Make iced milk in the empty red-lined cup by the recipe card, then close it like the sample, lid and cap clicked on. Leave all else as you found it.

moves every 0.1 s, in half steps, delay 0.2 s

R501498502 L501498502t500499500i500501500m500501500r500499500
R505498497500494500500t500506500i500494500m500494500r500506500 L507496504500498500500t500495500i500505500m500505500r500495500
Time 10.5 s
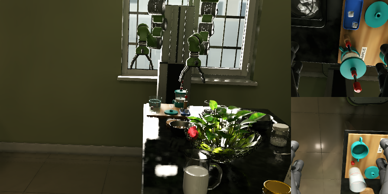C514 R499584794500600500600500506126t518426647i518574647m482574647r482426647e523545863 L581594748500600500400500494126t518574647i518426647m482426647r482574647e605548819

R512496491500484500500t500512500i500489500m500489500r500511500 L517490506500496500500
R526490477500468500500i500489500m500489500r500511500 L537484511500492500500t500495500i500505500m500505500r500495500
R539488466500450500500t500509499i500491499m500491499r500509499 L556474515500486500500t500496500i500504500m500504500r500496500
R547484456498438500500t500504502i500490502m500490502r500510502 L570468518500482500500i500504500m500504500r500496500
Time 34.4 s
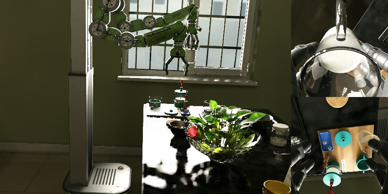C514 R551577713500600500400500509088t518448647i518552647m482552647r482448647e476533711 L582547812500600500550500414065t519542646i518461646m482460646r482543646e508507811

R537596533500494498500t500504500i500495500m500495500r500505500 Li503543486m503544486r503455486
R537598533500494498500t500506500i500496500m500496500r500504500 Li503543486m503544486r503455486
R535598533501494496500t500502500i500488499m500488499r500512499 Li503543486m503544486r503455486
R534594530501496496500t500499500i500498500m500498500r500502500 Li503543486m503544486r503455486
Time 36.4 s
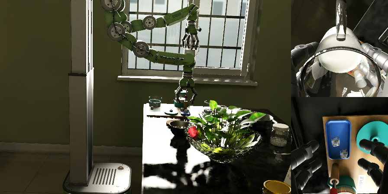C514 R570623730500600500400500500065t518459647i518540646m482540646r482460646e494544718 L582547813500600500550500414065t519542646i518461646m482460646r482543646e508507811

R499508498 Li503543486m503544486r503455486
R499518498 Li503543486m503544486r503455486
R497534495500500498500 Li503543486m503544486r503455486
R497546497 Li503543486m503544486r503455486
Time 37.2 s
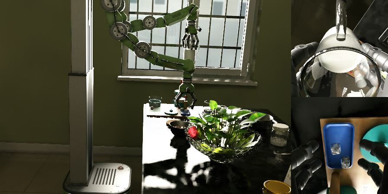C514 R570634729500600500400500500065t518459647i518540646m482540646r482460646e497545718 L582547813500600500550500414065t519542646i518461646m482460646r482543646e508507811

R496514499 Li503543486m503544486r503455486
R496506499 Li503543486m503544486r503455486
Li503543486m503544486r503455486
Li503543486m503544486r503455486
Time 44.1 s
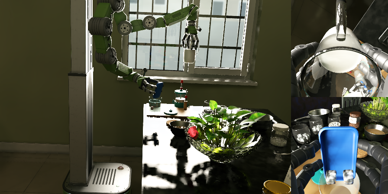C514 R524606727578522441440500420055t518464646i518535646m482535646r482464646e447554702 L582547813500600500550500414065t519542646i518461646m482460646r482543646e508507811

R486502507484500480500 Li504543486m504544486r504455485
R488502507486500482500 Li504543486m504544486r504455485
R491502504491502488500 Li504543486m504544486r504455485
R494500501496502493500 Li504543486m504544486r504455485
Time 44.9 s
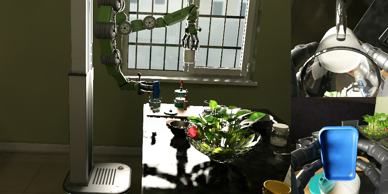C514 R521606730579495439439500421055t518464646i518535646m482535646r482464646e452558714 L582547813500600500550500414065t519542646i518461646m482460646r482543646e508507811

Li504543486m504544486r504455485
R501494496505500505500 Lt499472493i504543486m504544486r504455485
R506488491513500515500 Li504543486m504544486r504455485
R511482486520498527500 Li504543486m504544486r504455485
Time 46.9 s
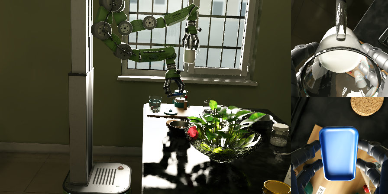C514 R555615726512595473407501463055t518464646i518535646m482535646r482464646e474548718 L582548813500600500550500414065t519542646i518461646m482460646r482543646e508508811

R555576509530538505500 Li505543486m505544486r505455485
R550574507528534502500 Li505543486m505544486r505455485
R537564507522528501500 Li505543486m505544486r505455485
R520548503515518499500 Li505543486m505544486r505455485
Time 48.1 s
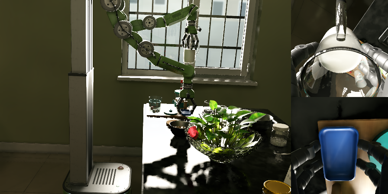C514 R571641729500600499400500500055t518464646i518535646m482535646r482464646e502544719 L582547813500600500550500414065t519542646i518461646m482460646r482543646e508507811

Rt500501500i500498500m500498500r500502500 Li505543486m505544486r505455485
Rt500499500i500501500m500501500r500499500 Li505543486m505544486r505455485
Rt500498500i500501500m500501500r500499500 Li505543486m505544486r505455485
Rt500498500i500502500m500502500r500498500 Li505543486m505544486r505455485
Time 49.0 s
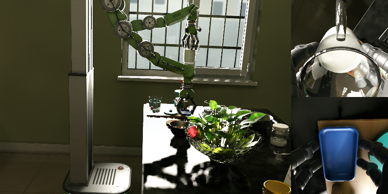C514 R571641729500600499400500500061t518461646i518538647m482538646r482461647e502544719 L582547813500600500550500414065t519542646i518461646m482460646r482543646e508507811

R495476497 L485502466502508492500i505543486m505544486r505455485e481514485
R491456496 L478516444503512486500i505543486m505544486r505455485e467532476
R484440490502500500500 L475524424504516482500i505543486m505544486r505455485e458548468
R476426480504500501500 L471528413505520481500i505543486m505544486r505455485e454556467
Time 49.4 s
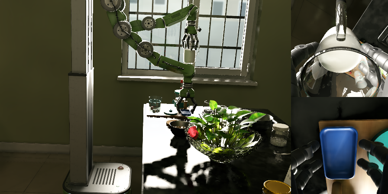C514 R571639729500600499400500500063t518461646i518539647m482539646r482461647e500544718 L581548810503600500548499412065t519542646i518461646m482460646r482543646e505509809

R464424469506500501500 L470530409505522481500i505543486m505544486r505455485e452558468
R449440455508500500500 L469534411505520481500i505543486m505544486r505455485e451554470
R437462446510500500500 L471534411503520478500i505543486m505544486r505455485
R424482437512500503500 L473534414503520478500i505543486m505544486r505455485
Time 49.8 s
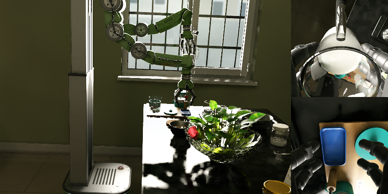C514 R565622724501600503400501500063t518461646i518539647m482539646r482461647e486547714 L576557790519598503533496406065t519542646i518461646m482460646r482543646e491524800

R418494430514500503500 L473534414505520481500i505543486m505544486r505455485
R416498427514500501500 L471532413505522481500i505543486m505544486r505455485
R416496429512500501500e435498487 L471532411503522478500i505543486m505544486r505455485
R414490429512500501500 L471534413503520478500i505543486m505544486r505455485
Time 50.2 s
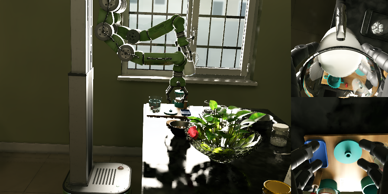C514 R549619710501599513400501501063t518461646i518539647m482539646r482461647e469550708 L571566770534594502517496402065t519542646i518461646m482460646r482543646e481534796

R417484431512498501500 L470534415503520478500i505543486m505544486r505455485
R422482437512498503500 L470536417503522478500i505543486m505544486r505455485
R435484446510500502500 L468540425503520480500i505543486m505544486r505455485
R453488462508500502500 L464548436500518482500i505543486m505544486r505455486
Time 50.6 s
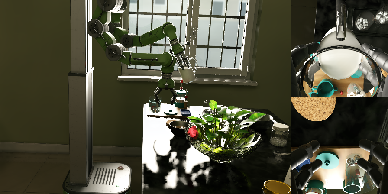C514 R533617697501598521400501500063t518461646i518539647m482539646r482461647e459549708 L566573753546589499503498400065t519542646i518461646m482460646r482543646e475540793

R471492477 L457556447498516481500i505543486m505544486r505455485
R486496491 L450564458498516483500i505543486m505544486r505455485
L445568463497516485500i505543486m505544486r505455485
L442570466497514485500i505543486m505544486r505455486
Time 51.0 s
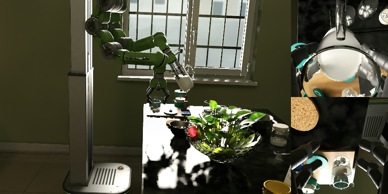C514 R523614687501596527400501500063t518461646i518539647m482539646r482461647e455548708 L557587736558581493488500401065t519542646i518461646m482460646r482543646e465548795

L446568467497514485500t500468492i500547483m500547483r500451484
L450564468497514487500
L457554474496510489500
L469536483498508491500
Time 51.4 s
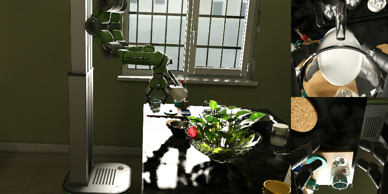C514 R522614687500596527400500500063t518461646i518539647m482539646r482461647e455548708 L547601729564576486478500402065t519542646i518461646m482460646r482543646e459553798

L481520492499506494500
L490504498499502496500
L496496501
hold
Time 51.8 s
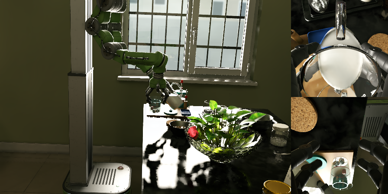C514 R522614687500596527400500500063t518461646i518539647m482539646r482461647e455548708 L541611724567572481472500404065t520542646i518461646m482460646r482543646e457555800

hold
L498494501499500498500
hold
R499498504
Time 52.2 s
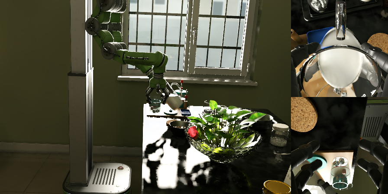C514 R522614687500596527400500500063t518461646i518539647m482539646r482461647e455548708 L541611724567572481472500404065t520542646i518461646m482460646r482543646e457555800

hold
hold
hold
hold
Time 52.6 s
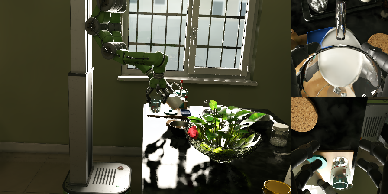C514 R523614688500596527400500500063t518461646i518539647m482539646r482461647e455548708 L541611723567571481472500404065t520542646i518461646m482460646r482543646e457555800

hold
hold
L495496505498500491500
L495496505495500485500
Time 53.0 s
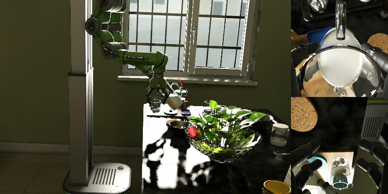C514 R523614688500596527400500500063t518461646i518539647m482539646r482461647e455548708 L541611723567571481472500404065t520542646i518461646m482460646r482543646e457555800

L494496507495500485500
L497496505495500485500
L495498505494500480500
L493494503493500476500
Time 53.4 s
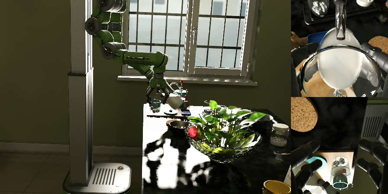C514 R523614688500596527400500500063t518461646i518539647m482539646r482461647e455548708 L541611724572566479472500404065t520542646i518461646m482460646r482543646e455556802

L491492504491500475500
L491492502493500478500
L493494503495500485500
L496494501496502489500
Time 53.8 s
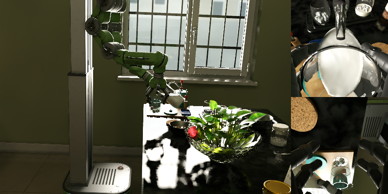C514 R523614688500596527400500500063t518461646i518539647m482539646r482461647e455548708 L540611725582552476472500404065t520542646i518461646m482460646r482543646e453558805

L495494503
L495494503499500496500
hold
hold
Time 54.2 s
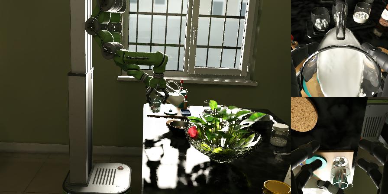C514 R523614688500596527400500500063t518461646i518539647m482539646r482461647e455548708 L540610724585547475472500404065t520542646i518461646m482460646r482543646e452559806

L498494501499500496500
hold
L495494503499500496500
hold
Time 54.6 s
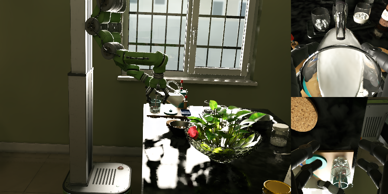C514 R523614688500596527400500500063t518461646i518539647m482539646r482461647e455548708 L540610724585546475472500404065t520542646i518461646m482460646r482543646e452559806

L497496503499500496500
hold
L498494501
L496492501497500495500
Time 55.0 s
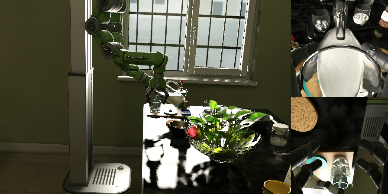C514 R523614688500596527400500500063t518461646i518539647m482539646r482461647e455548708 L539610725586545475472500404065t520542646i518461646m482460646r482543646e452559806

hold
hold
L498494501499500496500
hold
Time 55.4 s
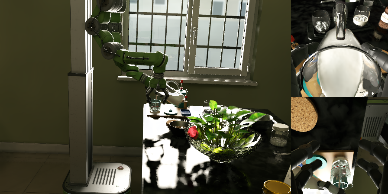C514 R523614688500596527400500500063t518461646i518539647m482539646r482461647e455548708 L539610725587543475472500404065t520542646i518461646m482460646r482543646e452559806

hold
L495496503
L495496503499500496500
hold
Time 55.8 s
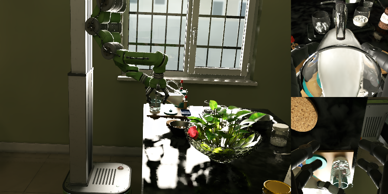C514 R523614688500596527400500500063t518461646i518539647m482539646r482461647e455548708 L539610724587542475472500404065t520542646i518461646m482460646r482543646e452559806

hold
L498494501499500496500
hold
hold
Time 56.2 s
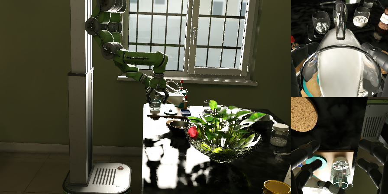C514 R523614688500596527400500500063t518461646i518539647m482539646r482461647e455548708 L539610725587542475472500404065t520542646i518461646m482460646r482543646e452559806

L496494501497500497500
L495494503497500495500
hold
L498494501
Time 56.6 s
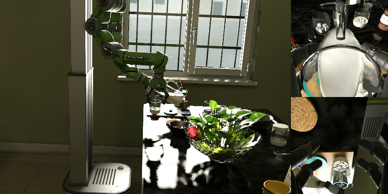C514 R523614688500596527400500500063t518461646i518539647m482539646r482461647e455548708 L539610725588541474472500404065t520542646i518461646m482460646r482543646e452560806

hold
hold
hold
hold
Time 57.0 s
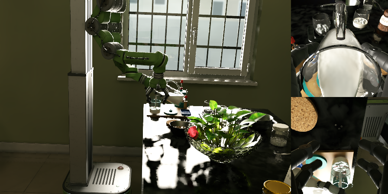C514 R523614688500596527400500500063t518461646i518539647m482539646r482461647e455548708 L539609725588540474472500404065t520542646i518461646m482460646r482543646e452560807

hold
L497492503
L497492505
hold
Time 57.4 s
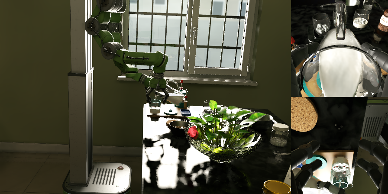C514 R523614688500596527400500500063t518461646i518539647m482539646r482461647e455548708 L539609725588540474472500404065t520542646i518461646m482460646r482543646e452560807

hold
L498496501
hold
hold
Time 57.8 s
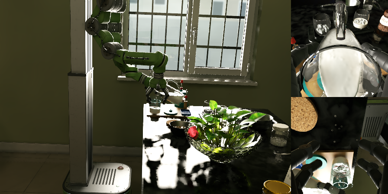C514 R523614688500596527400500500063t518461646i518539647m482539646r482461647e455548708 L539609725588540474472500404065t520542646i518461646m482460646r482543646e452560807

hold
hold
hold
hold
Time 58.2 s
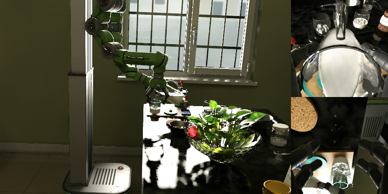C514 R523614688500596527400500500063t518461646i518539647m482539646r482461647e455548708 L539609725588540474472500404065t520542646i518461646m482460646r482543646e452560807

hold
hold
hold
hold
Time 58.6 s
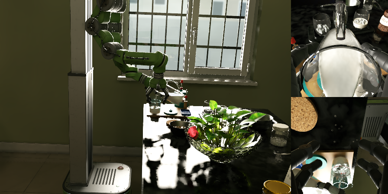C514 R523614688500596527400500500063t518461646i518539647m482539646r482461647e455548708 L539609725588540474472500404065t520542646i518461646m482460646r482543646e452560807

L496494501499500496500
L495494503497500493500
L495494503497500493500
hold
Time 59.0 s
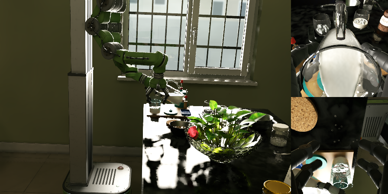C514 R523614688500596527400500500063t518461646i518539647m482539646r482461647e455548708 L539609725588539474472500404065t520542646i518461646m482460646r482543646e452560807

L498494501
hold
L498494501499500496500
hold
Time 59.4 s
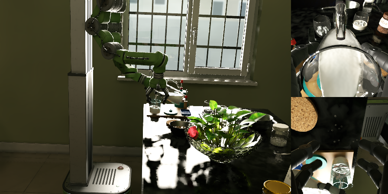C514 R523614688500596527400500500063t518461646i518539647m482539646r482461647e455548708 L539609725589537474472500404065t520542646i518461646m482460646r482543646e452560807

hold
hold
hold
hold
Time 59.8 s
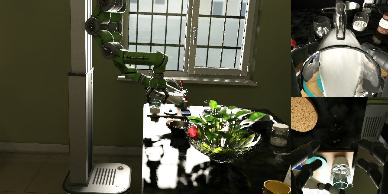C514 R523614688500596527400500500063t518461646i518539647m482539646r482461647e455548708 L539608725589536474472500404065t520542646i518461646m482460646r482543646e452560807

L495494503499500496500
hold
hold
hold
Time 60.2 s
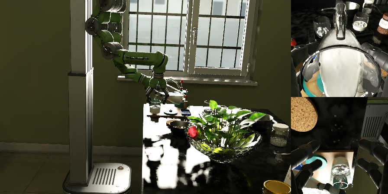C514 R523614688500596527400500500063t518461646i518539647m482539646r482461647e455548708 L539608725590536474472500404065t520542646i518461646m482460646r482543646e451560807

L498496501499500496500
hold
L498496501500500500500
L500498500501500506500
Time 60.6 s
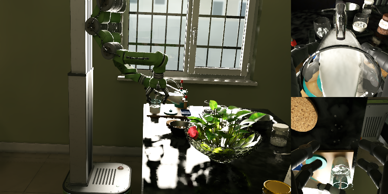C514 R523614688500596527400500500063t518461646i518539647m482539646r482461647e455548708 L539608725590535474472500404065t520542646i518461646m482460646r482543646e451560807

L502500500503500513500
L504502501504500517500
L504500501504500517500
L502498500505500515500
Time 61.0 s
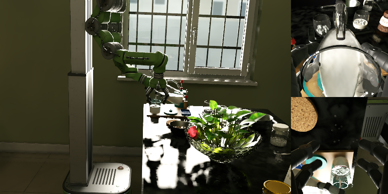C514 R523614688500596527400500500063t518461646i518539647m482539646r482461647e455548708 L539609725588540474472500404065t520542646i518461646m482460646r482543646e452560807

L500496500504500511500
L498496501503500507500
L498496501500500502500
hold
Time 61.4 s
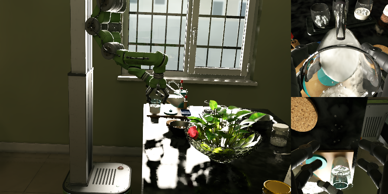C514 R523614688500596527400500500063t518461646i518539647m482539646r482461647e455548708 L540610725582552476472500404065t520542646i518461646m482460646r482543646e453558805

hold
hold
hold
hold
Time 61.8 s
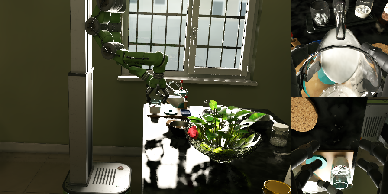C514 R523614688500596527400500500063t518461646i518539647m482539646r482461647e455548708 L540610725581554476472500404065t520542646i518461646m482460646r482543646e453558805

hold
hold
hold
hold
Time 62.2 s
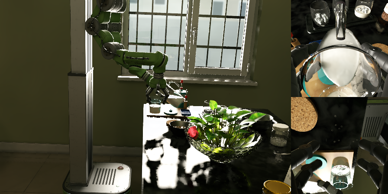C514 R523614688500596527400500500063t518461646i518539647m482539646r482461647e455548708 L540610725581554476472500404065t520542646i518461646m482460646r482543646e453558805

hold
hold
hold
hold
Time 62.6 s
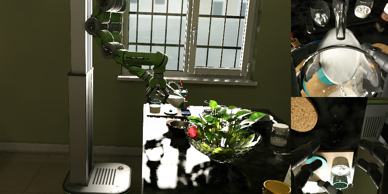C514 R523614688500596527400500500063t518461646i518539647m482539646r482461647e455548708 L540610725581554476472500404065t520542646i518461646m482460646r482543646e453558805

hold
hold
hold
L495494503496500489500
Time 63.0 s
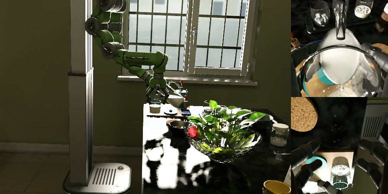C514 R523614688500596527400500500063t518461646i518539647m482539646r482461647e455548708 L540610725581554476472500404065t520542646i518461646m482460646r482543646e453558805

L493492504494500480500
L491492504493500476500
L491490504493500476500
L491490504494500480500
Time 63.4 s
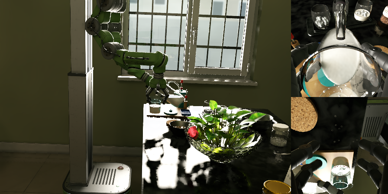C514 R523614688500596527400500500063t518461646i518539647m482539646r482461647e455548708 L540610725585546475472500404065t520542646i518461646m482460646r482543646e452559806

L491490502495500485500
L494492501496500489500
L497494503
hold
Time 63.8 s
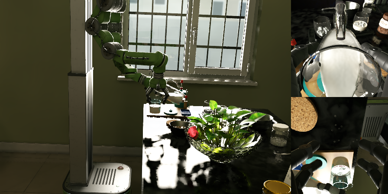C514 R523614688500596527400500500063t518461646i518539647m482539646r482461647e455548708 L538608725590534474472500404065t520542646i518461646m482460646r482543646e451560807

hold
hold
hold
L498496501500500500500
